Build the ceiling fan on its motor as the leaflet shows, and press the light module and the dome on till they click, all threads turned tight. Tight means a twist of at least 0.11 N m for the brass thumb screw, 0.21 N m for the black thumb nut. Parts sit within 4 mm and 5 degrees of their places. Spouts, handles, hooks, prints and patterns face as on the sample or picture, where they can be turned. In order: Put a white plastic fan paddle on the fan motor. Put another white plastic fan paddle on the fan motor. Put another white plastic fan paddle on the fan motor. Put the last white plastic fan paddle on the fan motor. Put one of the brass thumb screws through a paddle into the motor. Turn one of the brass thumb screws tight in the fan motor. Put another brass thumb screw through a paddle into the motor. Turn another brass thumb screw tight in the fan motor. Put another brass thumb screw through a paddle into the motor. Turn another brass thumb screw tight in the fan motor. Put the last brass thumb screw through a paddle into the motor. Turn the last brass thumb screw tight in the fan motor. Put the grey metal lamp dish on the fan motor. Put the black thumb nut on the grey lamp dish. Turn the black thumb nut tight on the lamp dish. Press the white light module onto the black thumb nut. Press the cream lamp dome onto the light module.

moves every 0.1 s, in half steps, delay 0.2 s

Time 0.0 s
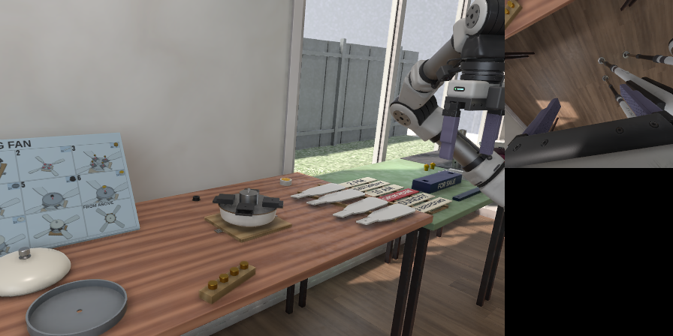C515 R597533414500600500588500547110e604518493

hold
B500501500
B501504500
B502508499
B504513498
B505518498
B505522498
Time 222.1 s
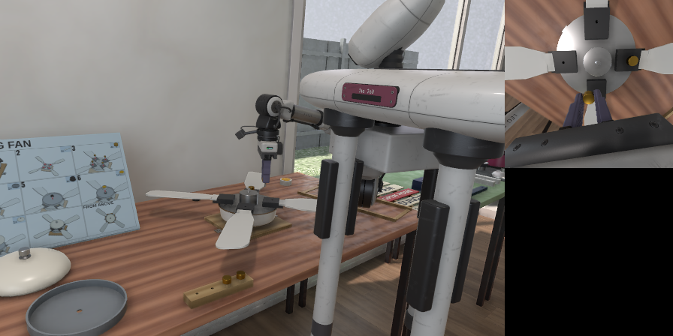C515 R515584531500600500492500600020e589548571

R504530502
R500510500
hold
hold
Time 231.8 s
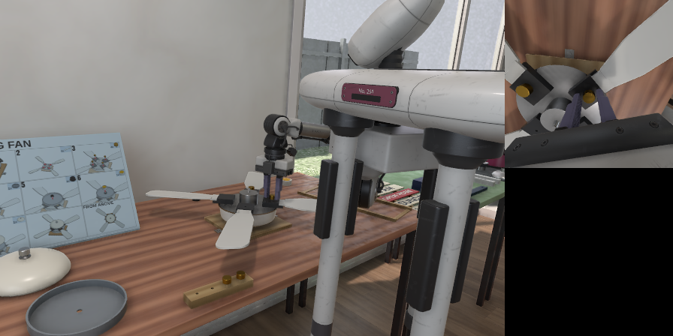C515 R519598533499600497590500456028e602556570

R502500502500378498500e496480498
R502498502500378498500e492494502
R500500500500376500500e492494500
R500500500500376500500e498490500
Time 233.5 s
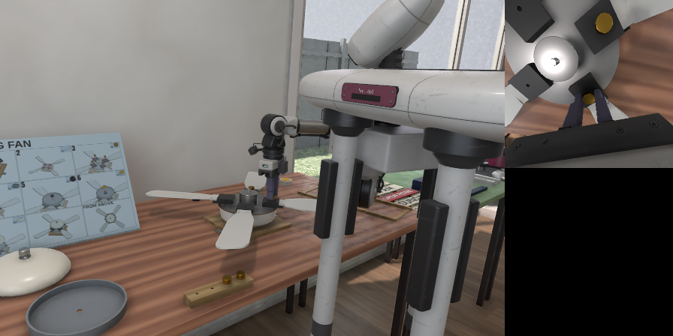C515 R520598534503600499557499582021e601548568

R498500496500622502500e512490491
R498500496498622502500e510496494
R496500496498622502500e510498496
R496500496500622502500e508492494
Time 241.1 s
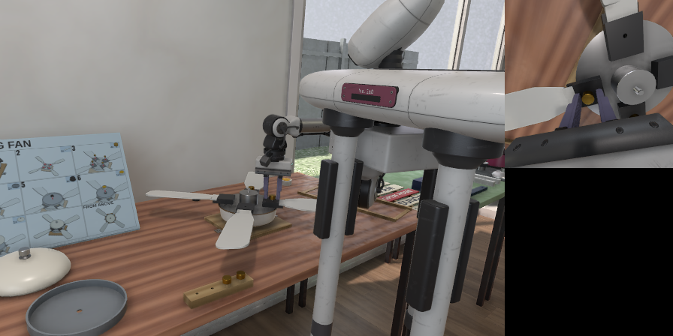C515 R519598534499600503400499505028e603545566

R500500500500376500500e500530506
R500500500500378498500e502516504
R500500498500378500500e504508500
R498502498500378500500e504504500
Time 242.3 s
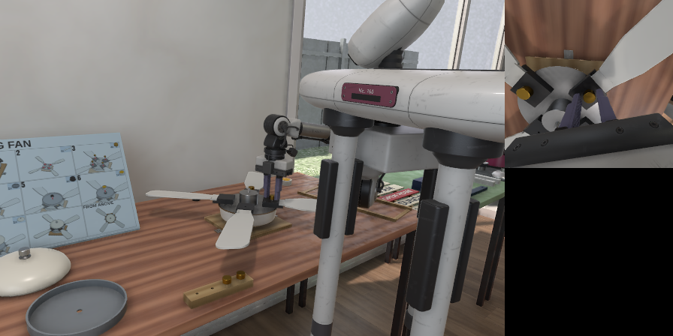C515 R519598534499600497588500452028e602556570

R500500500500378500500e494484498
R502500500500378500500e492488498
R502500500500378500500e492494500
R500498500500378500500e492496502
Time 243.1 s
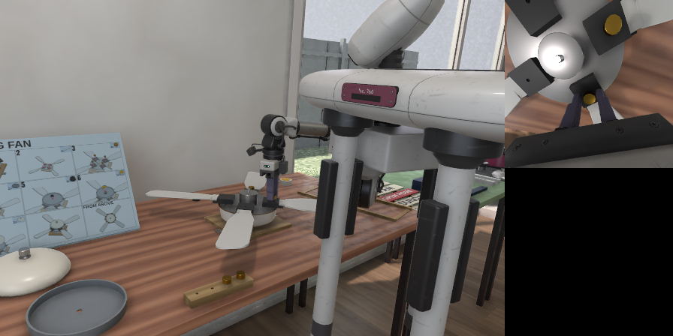C515 R520598534503600499533500594028e600552569

hold
R500500500500502500483
R500500500500510500500
R500500500500552500500
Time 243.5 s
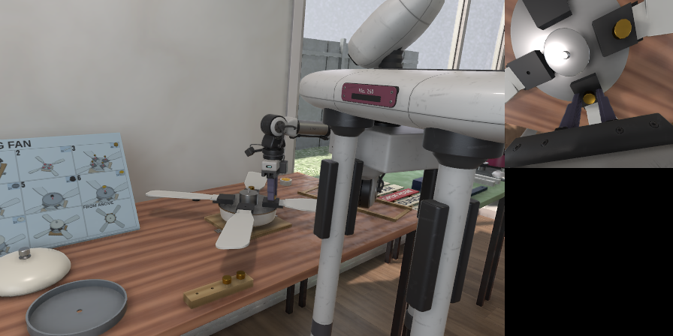C515 R520598534503600499528500596028e600551569

R500500500500596500500
R500500498500618500500
R498500498500620500500
R500500500500622500500e513476485
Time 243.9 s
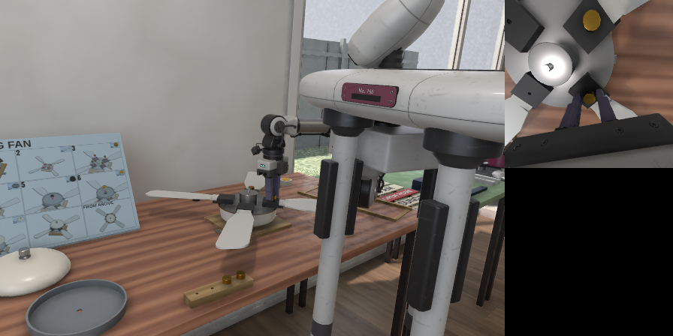C515 R520598534503600498569499572028e602546567

R500500500500622502500e512500493
R496500498500622502500e510496494
R496500498500622502500e508498496
R496500498500622502500e508490492
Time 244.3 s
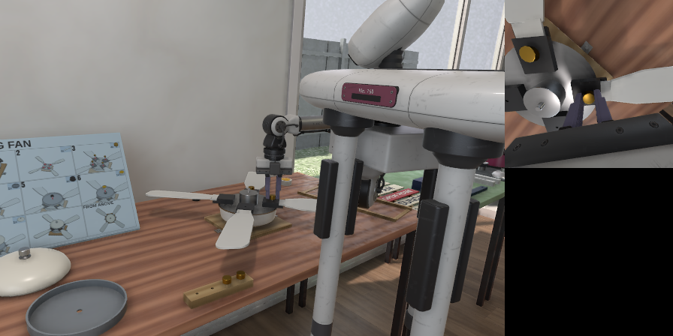C515 R520598534500600497600499492020e605540564

R496500498500622502500e508494494
R496500498500622502500e506494494
R496500500500622502500e504492494
R496500500500622502500e500500500
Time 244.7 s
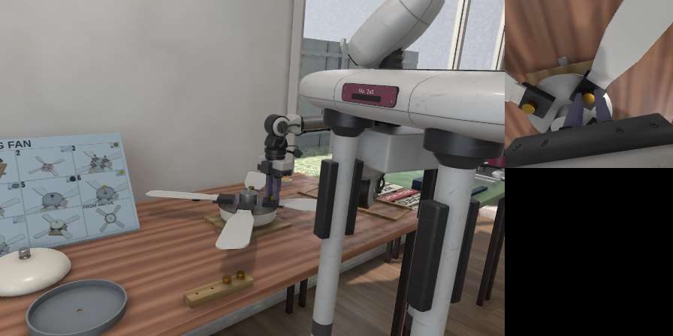C515 R520598534498600498546499411020e607538562

R496500500502622502500e496504504
R496500500502622502500e494506506
R496500500500622502500e494500502
R496500500500622502500e492502504
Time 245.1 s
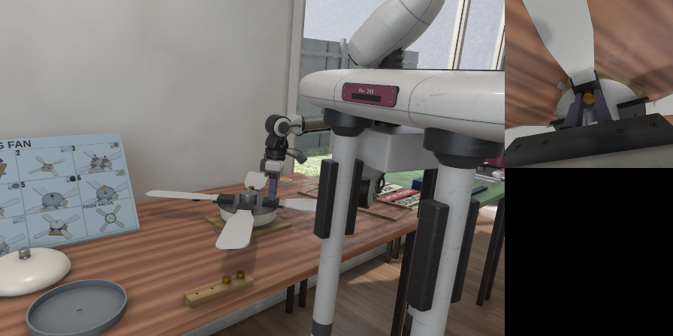C515 R520598534497600501470500405020e607537562

R498500500502622502500e490504506
R498500500502622502500e488508509
R498500500500622502500e488504505
R498500500500622502500e488506507
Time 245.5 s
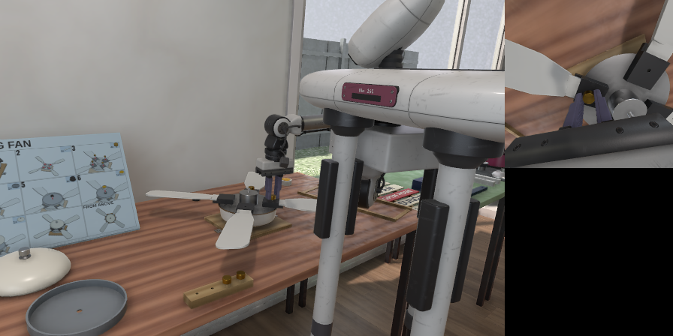C515 R520598534499600503407500464020e605538563

R498500500500614500510e492488498
R498500500500574502508
R496500500500522502500
R498500500500456500500
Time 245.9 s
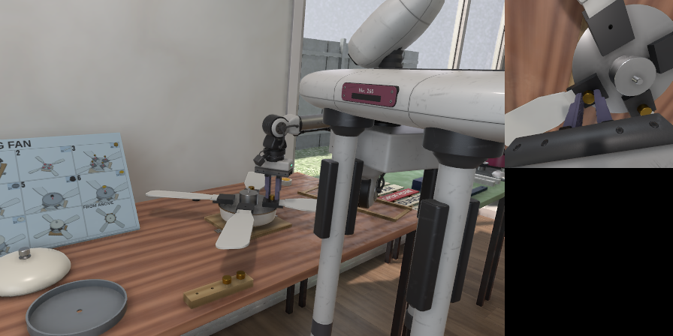C515 R520599534502600503411500545021e603537563

R500500500500406500500e495556524
R500502500500382500500
R498502500500378500500
R498500498500378500500e489566521
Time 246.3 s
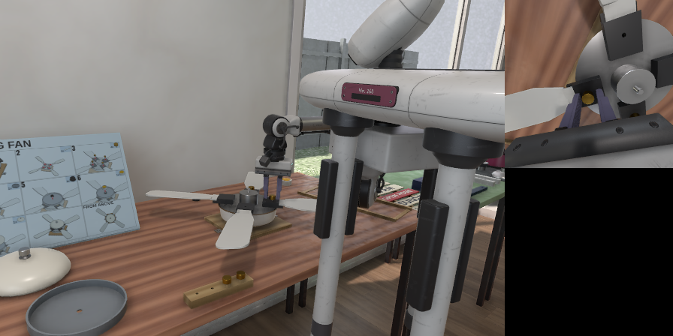C515 R519598534499600503400499507028e603541565

R500500500500378500500
R500500500502376500500e496530506
R500500498502376500500
R500500498500378500500e502508500
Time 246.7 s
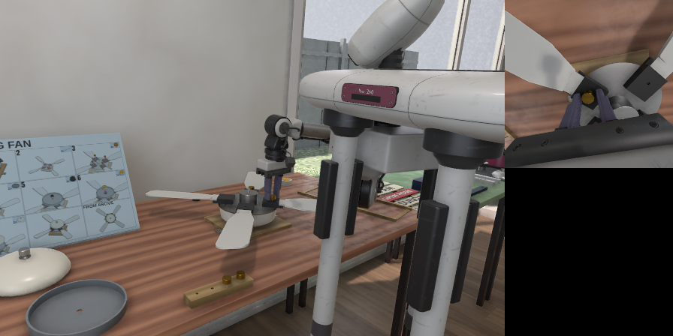C515 R519599534497600502432499426028e602556569

R500500500500378498500e500502500
R500500500500378498500e502496500
R500500498500378500500e504492498
R500500500500378500500e498498500
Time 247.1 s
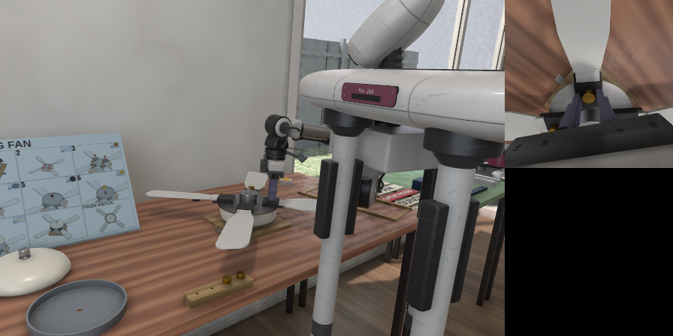C515 R519599534497600500516500401028e602558570

R502500500500378500500e498498500
R500500500500378500500e498488498
R502500500500378500500e498486498
R502500498500376498500e496490502
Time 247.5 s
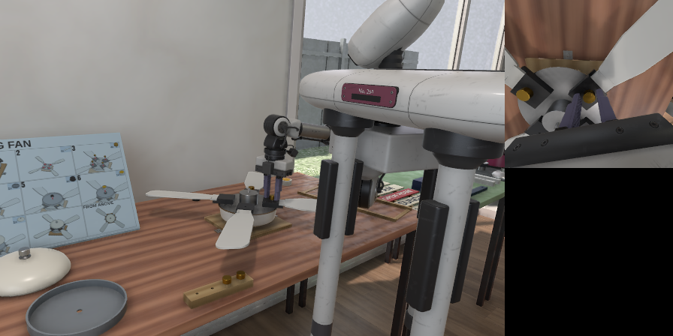C515 R519599534499600497587500450028e601557570

R502500500500376498500e492490500
R500500500500378500500e492492500
R500500500500378500500e496490500
R500500502500378500500e500484498
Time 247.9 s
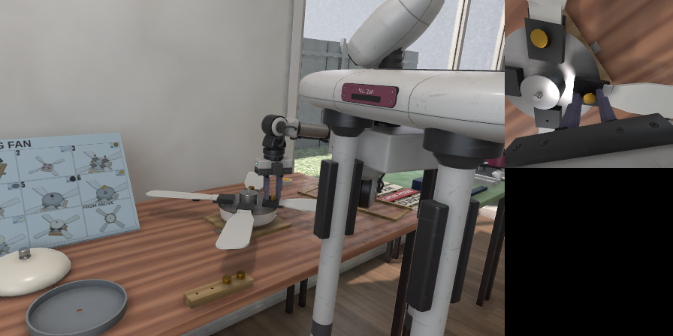C515 R520599533502600498593499537028e600555570

R500500502500386500500e496494500
R500500500500428500500
R500500500500472500500
hold
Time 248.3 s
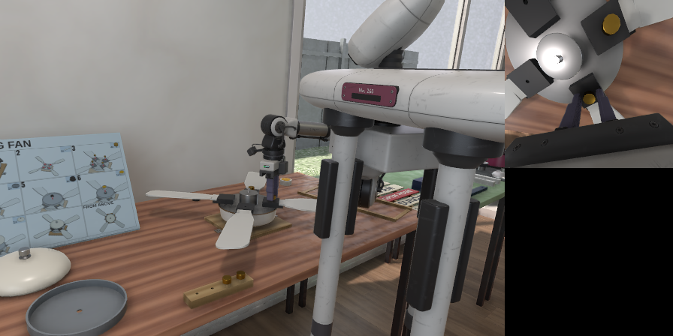C515 R520599534503600500535499594028e600553570

hold
R500500500500502500484
R500500500500510500500
R500500500500548500500
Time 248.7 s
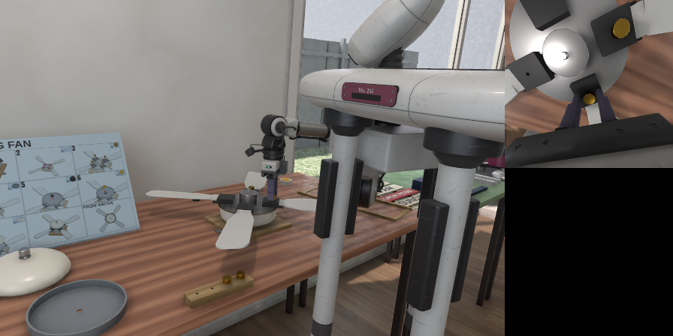C515 R520599534503600500530499595028e599554570

R500500498500590500500
R500500498500612500500e521442477
R500500496498616500500
R498500496498616500500
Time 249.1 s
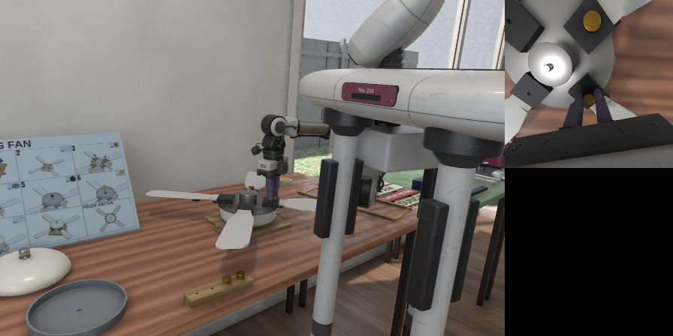C515 R520599534502600499568499573020e601550568

R498500496500614500500e509474486
R498500496500614502490e510496494
R496500496500616502500e508498496
R496500496498616502500e506502498
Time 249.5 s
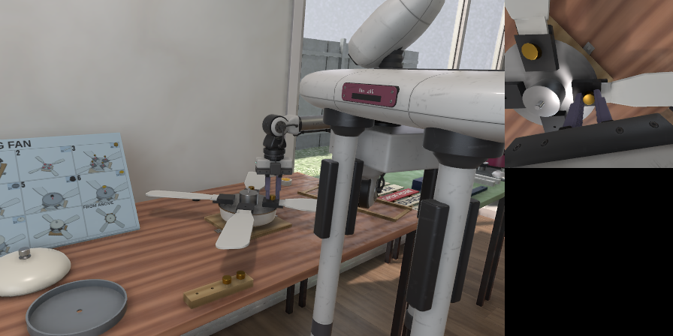C515 R520599534501600498600499498020e605540564

R496500496498614502500e508506500
R496500496500614502500e504504500
R494500496500616502500e502504502
R494500498500616502500e502498500
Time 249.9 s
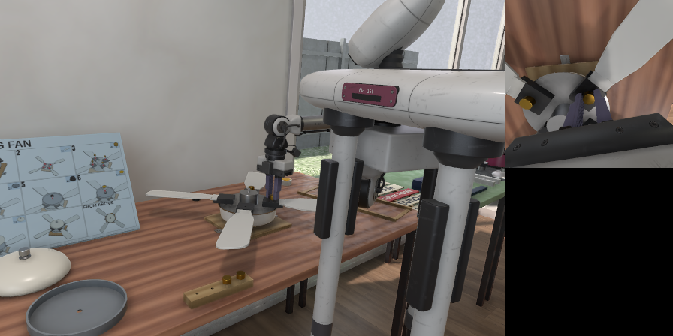C515 R520599534499600498565499424020e606539563

R494502498500616504500e500502500
R494502498500616504500e498510504
R494502500500614502500e496496500
R494502500500614502500e494498502
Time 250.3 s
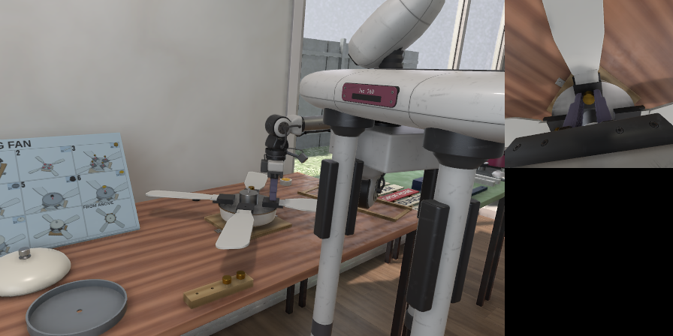C515 R520599534498600500486500401020e606539563

R494502500502616502500e492504506
R494502500502616502500e490502506
R496502502502616502500e490502504
R496502502502616502500e490500504
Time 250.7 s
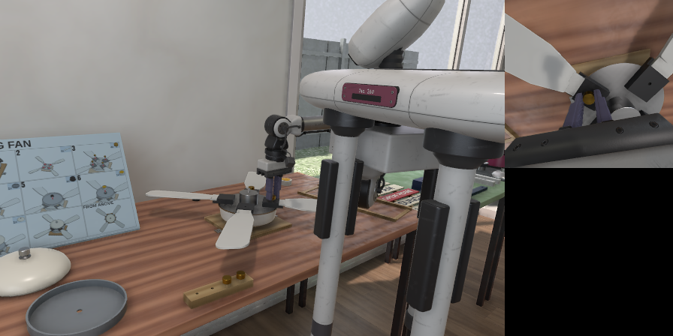C515 R520599534499600502411500454020e605539563

R496502502502608502510e492496502
R496502502502570502508
R496502502502522502500
R496502502500468502500e498524510
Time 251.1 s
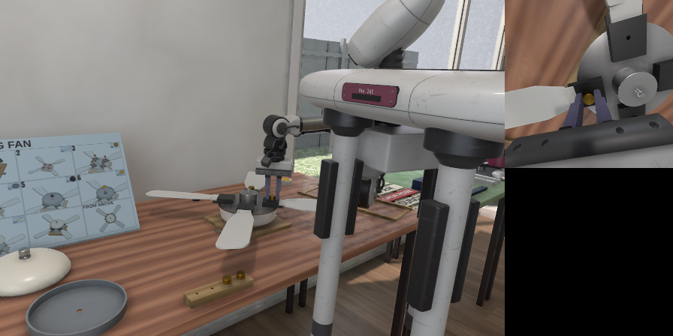C515 R520599534501600503402500520020e604539564

R500500500500428500500
R500500500500410500500
R500500500500408500500e493552516
R500500500500408500500
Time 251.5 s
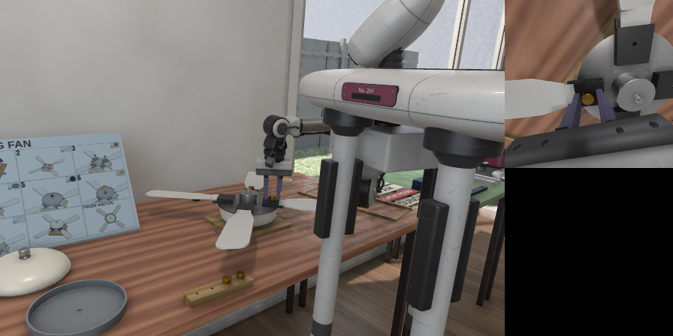C515 R519599534499600503400499491028e603543565

R500500500500408500500
R498498500502408500500
R498500498502414500500e498514504
R500500498500446500500e502492496
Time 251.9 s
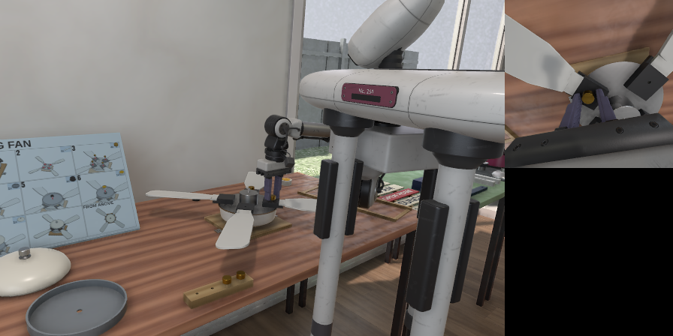C515 R519599534497600502428499430028e602553569

R502500500500480500500
hold
hold
R500500500500502500472
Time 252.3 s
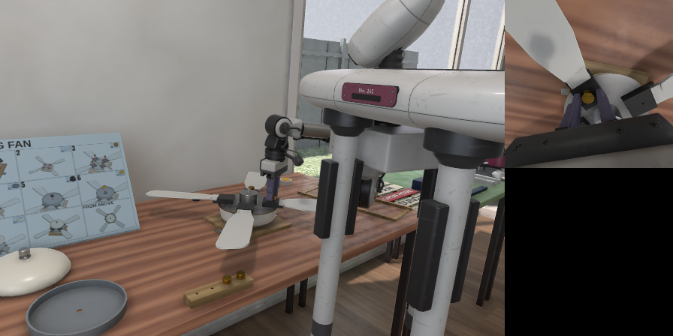C515 R519599534496600502455500411028e602555569

R500500500500510500500
R500500500500546500500
R500500500500584500500
R500500498498598500500
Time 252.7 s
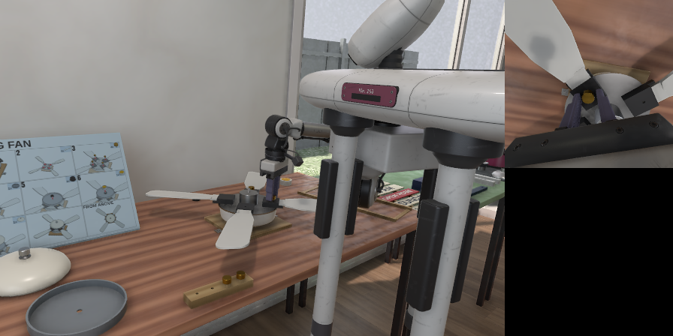C515 R519599534496600502449500414028e603554569

R500500498498596500500
R500500498500582500500
R498500496500564500500
R498500496498538502500e500488494
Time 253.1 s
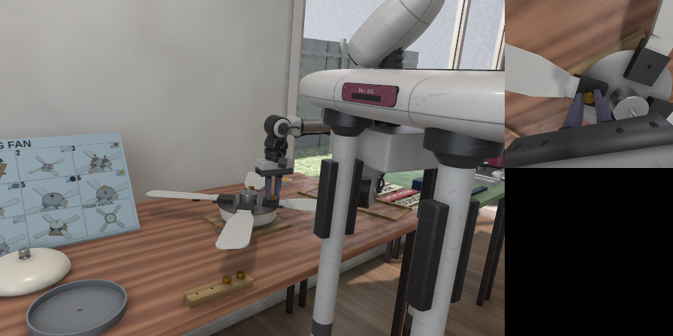C515 R520599534499600504406500466020e604543565

hold
hold
hold
R498500496500540502500e494510506
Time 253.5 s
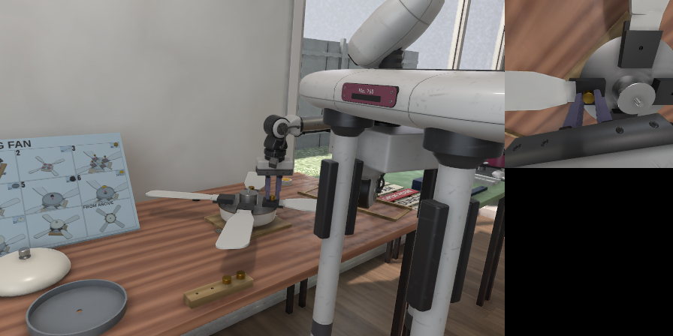C515 R520599534500600504401500489020e604539563

R498500496500578502500e494498502
R498500496498592502500e492500502
R498500496498590502500e494498500
R496500496498578502500
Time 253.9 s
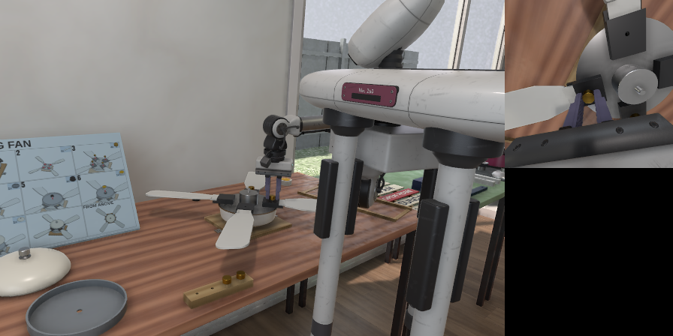C515 R520599534501600504403500524020e604539564

R496500496498562502500
R496500496500536502500
hold
hold
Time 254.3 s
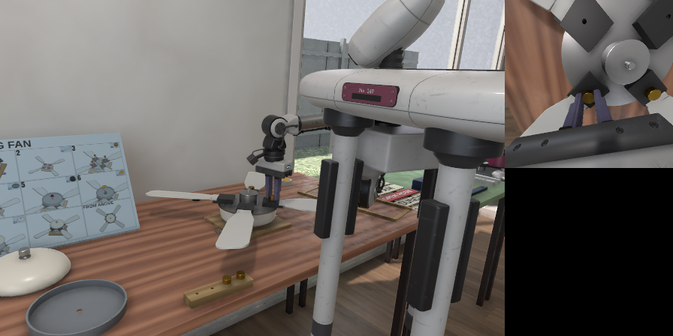C515 R520599534503600503427500569020e603535562

R498498498498512502500
R498498498498522502500
R498498500500524502500e502494496
R498498500500520502500
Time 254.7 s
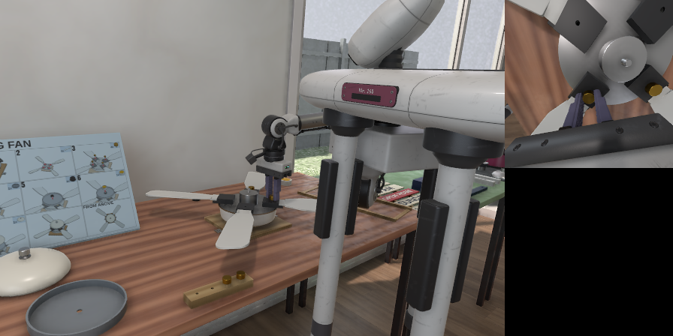C515 R520599534503600503433500574020e603534562

R500498500500514500500
hold
hold
hold
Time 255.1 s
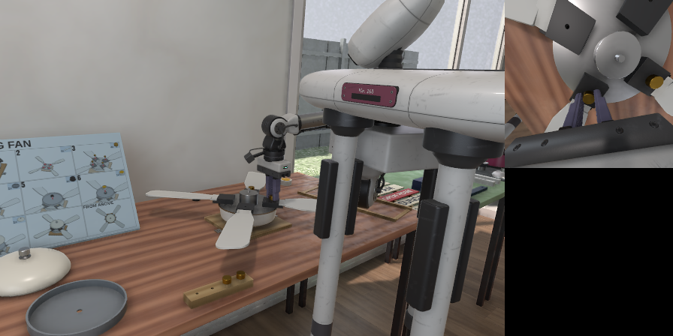C515 R520599534503600502442500581020e604533561

hold
hold
hold
hold
R500498502500500500510
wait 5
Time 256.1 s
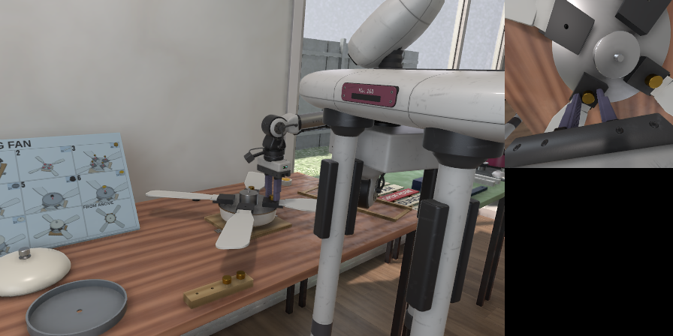C515 R520599534503600502442500581030e604533561

R500486498
R500460498
R483448485500484500500
R454452462500458500500
R431468443500438500500e394514543
